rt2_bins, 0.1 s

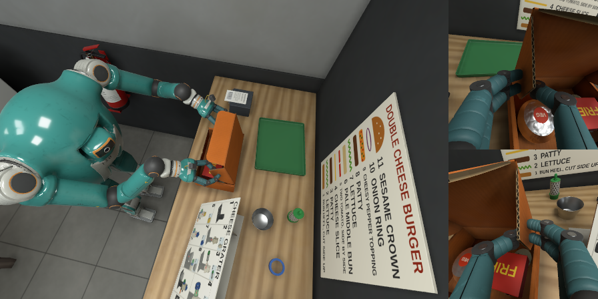R 601 -9 164, 89 25 -38, 21 -97 -14, 0, tips 0 -2 143, 12 12 145, -12 14 145. L 595 234 162, 90 -22 -38, -18 -97 14, 0, tips 0 7 145, 12 -7 146, -12 -8 145. Base. Camera 679 -311 959, -8 46 -89, 98 21 3

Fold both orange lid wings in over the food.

0 127 128 126 130 123 124 255 128 128 128 128 128 128 128 128 128 127 128 127 126 125 133 255 128 128 128 128 128 128 128 127 129 128 128 128
